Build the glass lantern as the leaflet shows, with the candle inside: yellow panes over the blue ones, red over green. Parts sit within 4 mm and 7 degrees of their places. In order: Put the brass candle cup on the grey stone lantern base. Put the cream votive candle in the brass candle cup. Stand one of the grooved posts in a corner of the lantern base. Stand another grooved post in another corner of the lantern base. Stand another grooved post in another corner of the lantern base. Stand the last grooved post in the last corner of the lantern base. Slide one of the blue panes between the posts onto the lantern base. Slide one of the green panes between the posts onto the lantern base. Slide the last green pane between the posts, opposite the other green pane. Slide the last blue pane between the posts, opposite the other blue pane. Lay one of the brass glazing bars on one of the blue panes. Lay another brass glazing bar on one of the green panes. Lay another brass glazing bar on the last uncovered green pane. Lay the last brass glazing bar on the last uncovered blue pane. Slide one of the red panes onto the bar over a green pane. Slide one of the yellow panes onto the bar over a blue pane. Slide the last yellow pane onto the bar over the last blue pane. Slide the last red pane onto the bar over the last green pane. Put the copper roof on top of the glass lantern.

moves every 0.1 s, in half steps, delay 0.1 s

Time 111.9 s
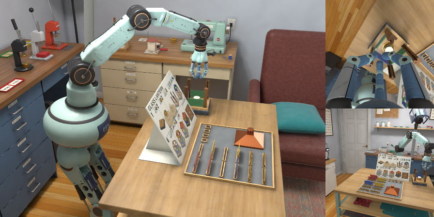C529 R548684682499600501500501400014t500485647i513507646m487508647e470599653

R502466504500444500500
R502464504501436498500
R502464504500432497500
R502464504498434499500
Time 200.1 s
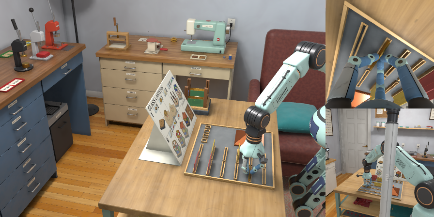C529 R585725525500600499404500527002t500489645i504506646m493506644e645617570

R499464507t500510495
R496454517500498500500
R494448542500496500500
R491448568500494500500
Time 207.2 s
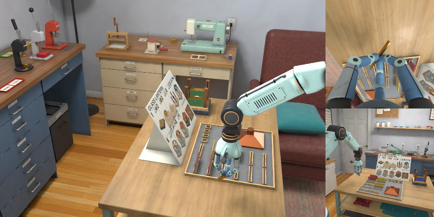C529 R554704496500600500441500581001t500489645i504504645m493504644e623596469

B482540472
B482540472
B483540473
B483539474
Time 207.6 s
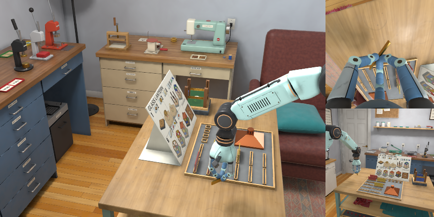C529 R549704491500600500448500585001t500489645i504504645m493504644e615596458

B483538474
B483537474
B483537475
B483537475
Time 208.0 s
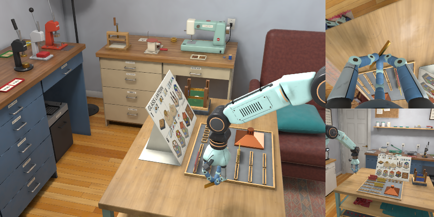C529 R543704486500600500455500589001t500489645i504504645m493504644e606596448

B484536476
B485535476
B485535476
B485534477
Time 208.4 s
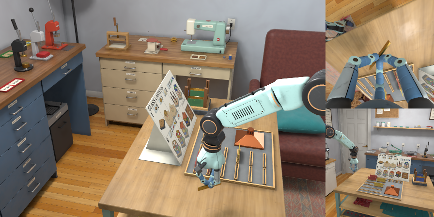C529 R537704482500600500462500592001t500489645i504504645m493504644e598596440

B485532478
B485532478
B486531479
B487530480
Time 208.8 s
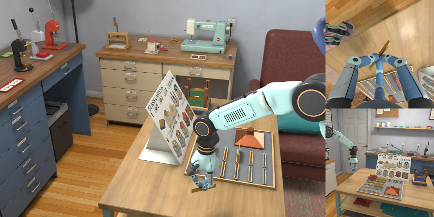C529 R532704479500600500468500595001t500489645i504504645m493504644e589596433

B487528481
B488527481
B488527481
B488526482
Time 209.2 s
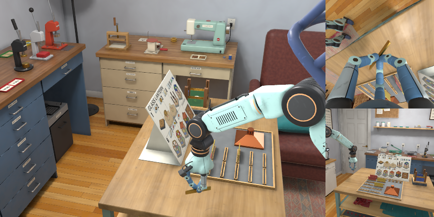C529 R527704477500600500474500596001t500489645i504504645m493504644e582596428

B489524484
B490523485
B490522485
B490521486
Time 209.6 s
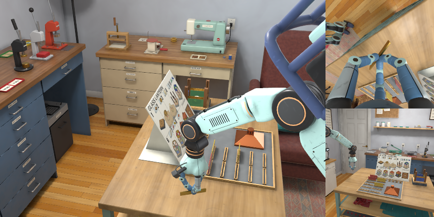C529 R522704475500600500478500598001t500489645i504504645m493504644e575596423

B491519487
B492518488
B492517488
B493516489
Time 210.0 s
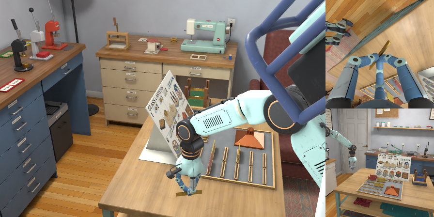C529 R519704474500600500482500598001t500489645i504504645m493504644e570596420

B494514490
B494513491
B494511492
B495510493
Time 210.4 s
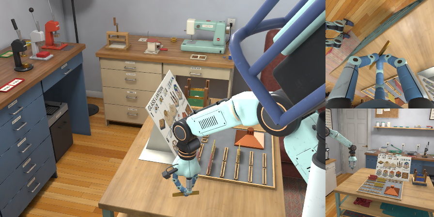C529 R516704473500600500485500599001t500489645i504504645m493504644e566596418

B496509494
B497508495
B497506496
B498504497
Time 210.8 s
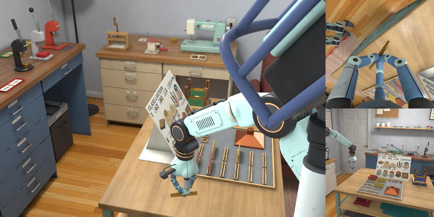C529 R515704472500600500487500599001t500489645i504504645m493504644e564596417

B498503498
hold
hold
B500502499
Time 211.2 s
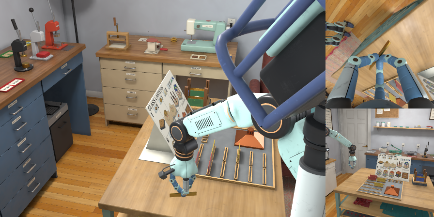C529 R514704472500600500487500599001t500489645i504504645m493504644e563597416

B501503499
B501505498
B501507498
B500509497
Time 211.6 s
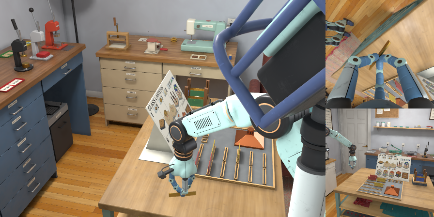C529 R513704473500600500488500599001t500489645i504504645m493504644e561596417

B501510497
B501512496
B501513496
B501515495
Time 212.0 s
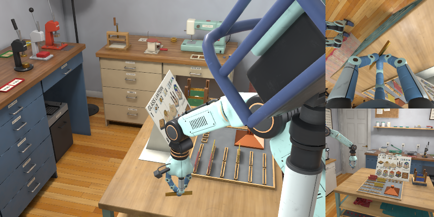C529 R510704473500600500489500599001t500489645i504504645m493504644e557596417

B502516495
B502519494
B502520493
B502521493
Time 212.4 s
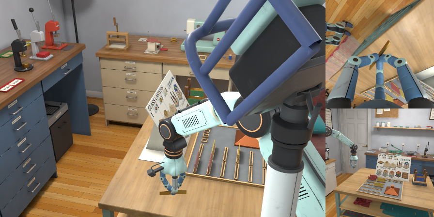C529 R504704475500600500491500600001t500489645i504504645m493504644e550596418

B503522493
B503524492
B503526492
B502527492
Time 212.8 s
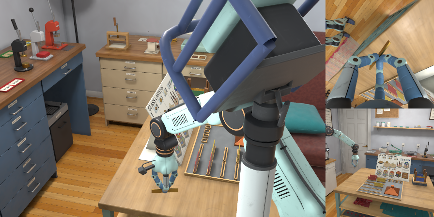C529 R497704478500600500493500600001t500489645i504504645m493504644e541596420

B503528491
B503530490
B503531490
B503532490
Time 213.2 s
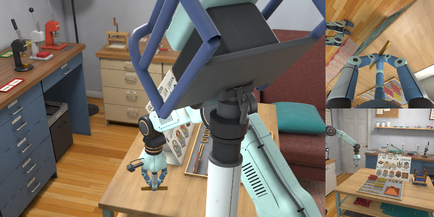C529 R487704481500600500496500600001t500489645i504504645m493504644e530596422

B504533489
B504534489
B504535489
B504536488
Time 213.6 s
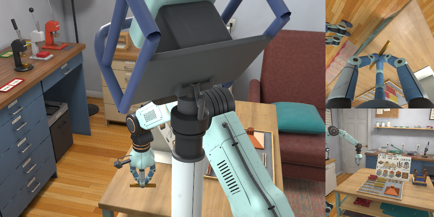C529 R476704485500600500499500600001t500489645i504504645m493504644e517596424

B504537488
B504538488
B504538488
B504539487
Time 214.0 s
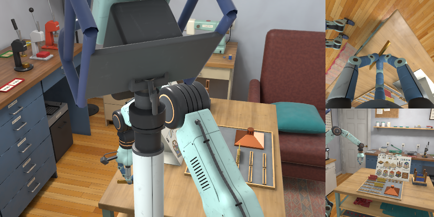C529 R465704490500600500502500600001t500489645i504504645m493504644e503596428

B504539487
B504539487
B504540487
B504541487
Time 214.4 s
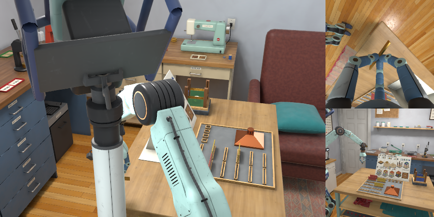C529 R453704496500600500506500600001t500489645i504504645m493504644e488596432

B504540487
B505541487
B505541487
B505542487
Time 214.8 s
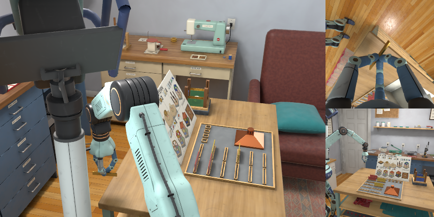C529 R440704502500600500510500599001t500489645i504504645m493504644e473596438

B504542486
B504541487
B504541487
B505541487
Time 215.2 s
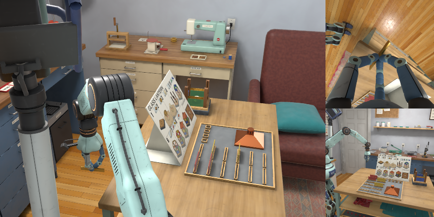C529 R428704509500600500514500599001t500489645i504504645m493504644e458596443

B505540487
B504540487
B504540487
B504538488
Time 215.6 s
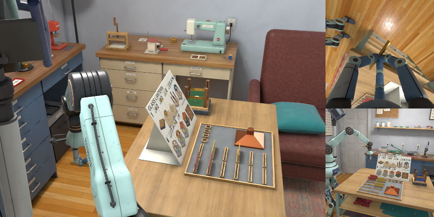C529 R416704517500600500518500598001t500489645i504504645m493504644e444596449

B504538488
B504537488
B504537488
B504536488
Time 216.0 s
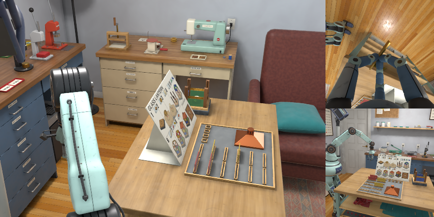C529 R406704524500600500522500598001t500489645i504504645m493504644e431596456

B504535489
B504533489
B503532489
B503531490
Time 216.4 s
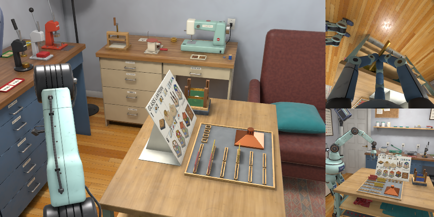C529 R396704531500600500525500597001t500489645i504504645m493504644e419596462

B503530490
B503529491
B503528491
B503526492
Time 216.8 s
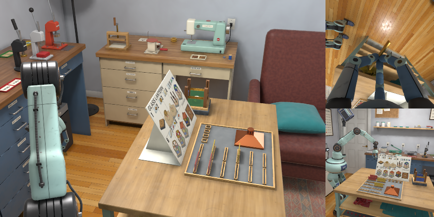C529 R388704537500600500528500596001t500489645i504504645m493504644e409596467

B503525492
B502524492
B502522493
B502520493
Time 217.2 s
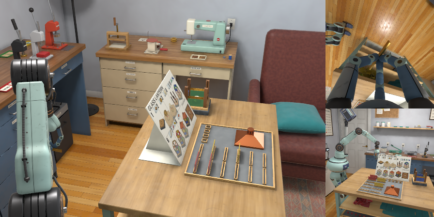C529 R381704543500600500530500595001t500489645i504504645m493504644e401596472

B502519494
B502518494
B502516495
B501514496
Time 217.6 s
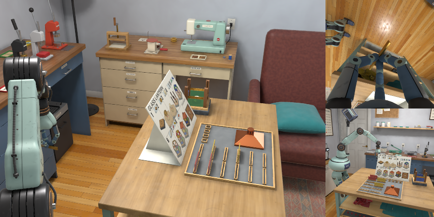C529 R377704547500600500532500595001t500489645i504504645m493504644e395596476

B501512496
B501511496
B501509497
B501507498
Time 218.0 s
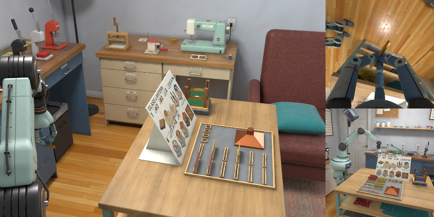C529 R374704550500600500533500594001t500489645i504504645m493504644e392596478

B501506498
B500504499
hold
hold
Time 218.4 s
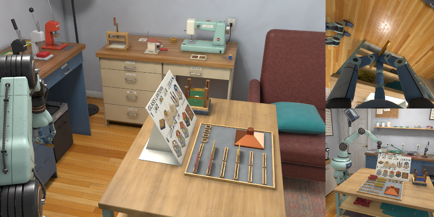C529 R372704551500600500534500594001t500489645i504504645m493504644e390597479

hold
hold
hold
hold
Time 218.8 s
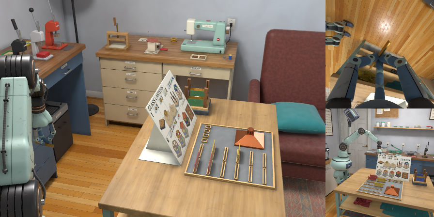C529 R372704551500600500534500594001t500489645i504504645m493504644e391596479

hold
R500490500
R500476500
R500452500
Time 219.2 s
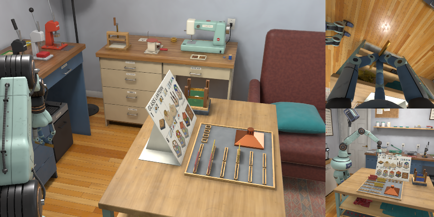C529 R372703551500600500534500594001t500489645i504504645m493504644e391596478

R500432500
R500408500
R500394500
R500384500
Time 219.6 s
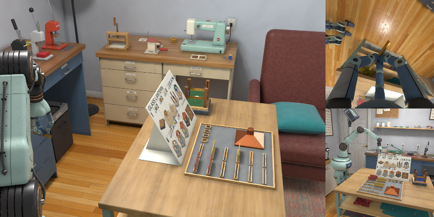C529 R372686551500600500533500594001t500489645i504504645m493504644e392589472

R500380500
R500388500
R499402502
R499426502
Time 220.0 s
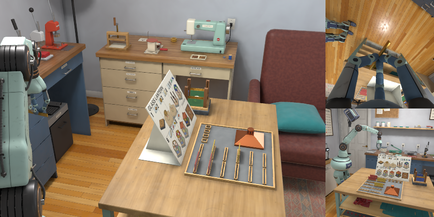C529 R372661551500600500534500594001t500489645i504504645m493504644e393585467

R500446500
R500468500
R500486500
hold
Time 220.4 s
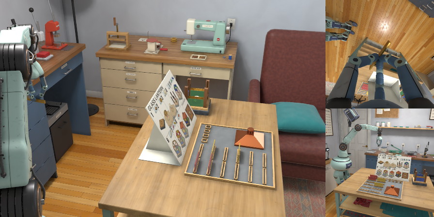C529 R372651551500600500534500594001t500489645i504504645m493504644e393584466

hold
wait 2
B501501499
B501503497
B502505495
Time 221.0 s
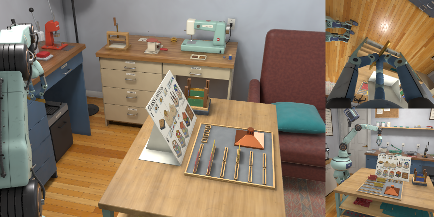C529 R373651551500600500534500594001t500489645i504504645m493504644e393584467

B503507493
B504509492
B504510490
B505512488
